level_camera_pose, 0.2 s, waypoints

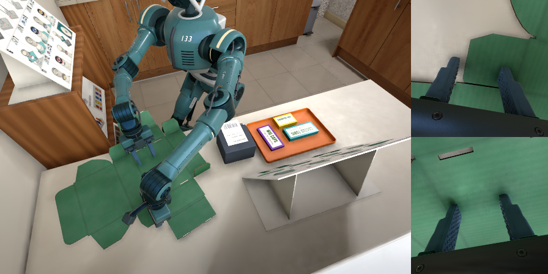R -260 701 470, 14 96 -22, 84 0 54, 50. L -194 700 246, -23 97 -3, -54 -10 84, 50. Base. Camera 717, -3 78 63, 100 4 0
R435675368514596478584500554050 L451675312477597497446490584050 B500500500

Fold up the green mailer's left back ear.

R435678367515597479584499554050 L450675314477597498446489584050
